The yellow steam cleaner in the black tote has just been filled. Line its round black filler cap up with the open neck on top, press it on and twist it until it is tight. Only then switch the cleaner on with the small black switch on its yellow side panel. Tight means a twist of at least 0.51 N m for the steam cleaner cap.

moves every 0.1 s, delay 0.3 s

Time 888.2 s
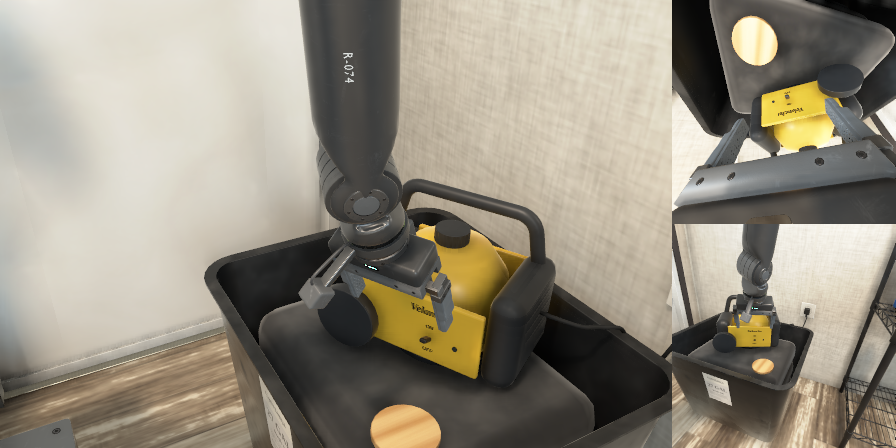C529 R520613402524590535418500557110e490467347

hold
hold
hold
hold
hold
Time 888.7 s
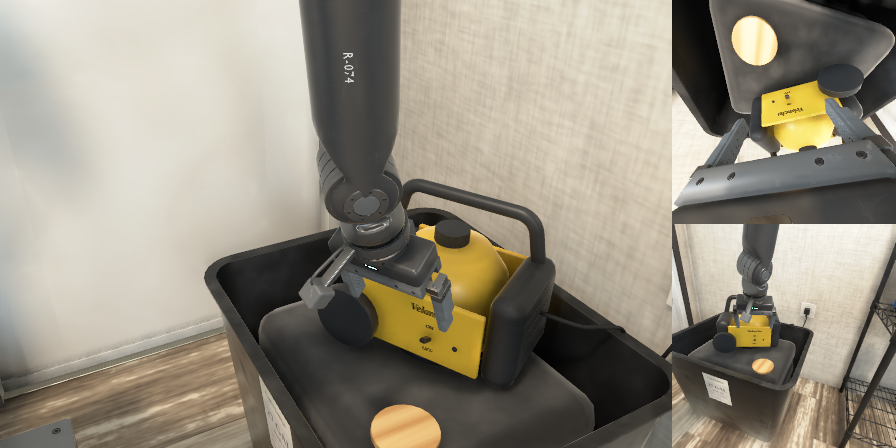C529 R520614402524590535418500557110e490467347

hold
hold
hold
hold
hold
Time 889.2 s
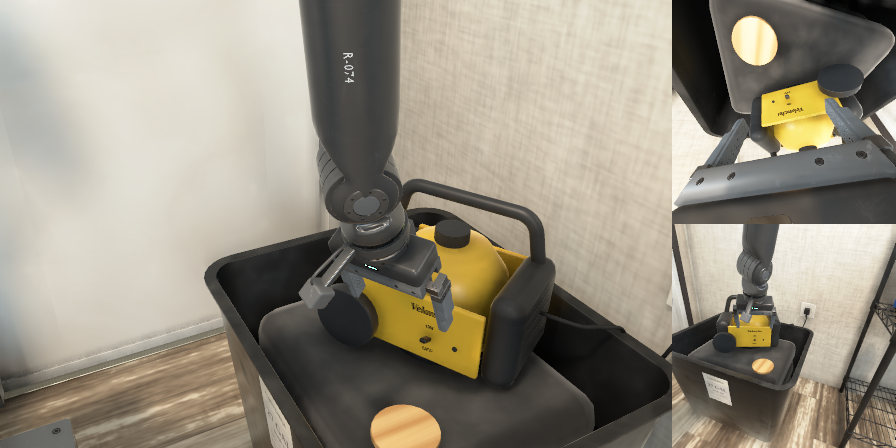C529 R520614402524590535418500557110e490467347

done
